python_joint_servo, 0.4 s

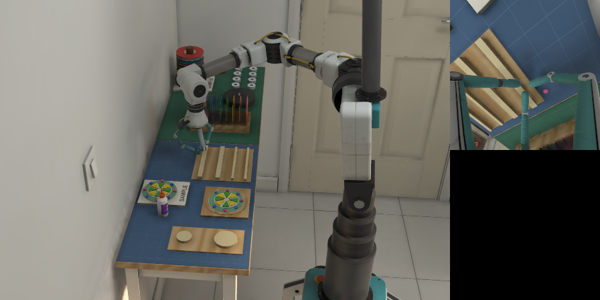R joints 90 46 -93 87 -95 83 -80, 586 -211 775, 0 -1 -100, 51 -86 1, 19, tips 0 -16 167, 14 8 168, -13 8 167. Torso joints 267. Base. Camera 109 1666 2099, 16 -81 -56, -98 -20 0
arm.servo_j([1.572, 0.810, -1.628, 1.512, -1.652, 1.443, -1.396])
arm.gripper.move(0.019)
arm.move_thumb(0.000, -0.016, 0.167)
arm.move_index(0.014, 0.008, 0.168)
arm.move_middle(-0.013, 0.008, 0.167)
torso.move(0.267)
base.move(0.000, 0.000, 0.000)

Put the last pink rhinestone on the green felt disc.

arm.servo_j([1.556, 0.840, -1.642, 1.375, -1.633, 1.396, -1.646])
arm.move_index(0.014, 0.008, 0.167)
torso.move(0.268)
